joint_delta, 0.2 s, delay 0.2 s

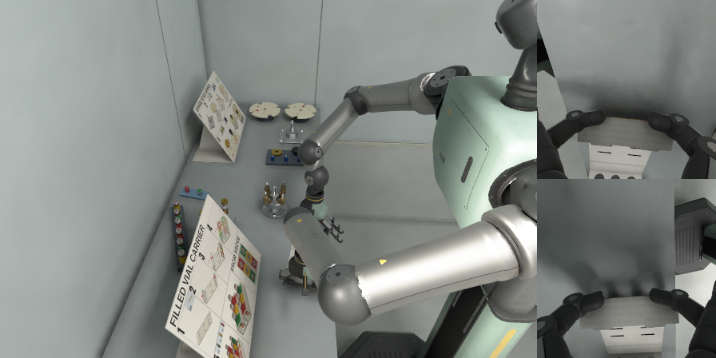R joints 49 53 -78 109 -70 -27 -32, 407 -228 874, 3 10 -99, -98 18 -1, 49, tips 0 -34 129, 23 102 130, 0 33 130, -23 102 130. L joints 70 14 -102 89 -67 -17 -23, 439 -9 877, -2 -10 -99, 100 -10 -1, 46, tips 0 33 129, 23 -102 129, 0 -31 130, -23 -102 129. Torso joints 881. Base. Camera 504 658 1808, 4 -79 -62, -100 -4 -1

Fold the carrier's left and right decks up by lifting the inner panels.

R523463490504468491557501t500500500i500500500m500500501r500500500 L513459495485487504537502t500500500i500500500m500498503r500500500 T499 B500500500
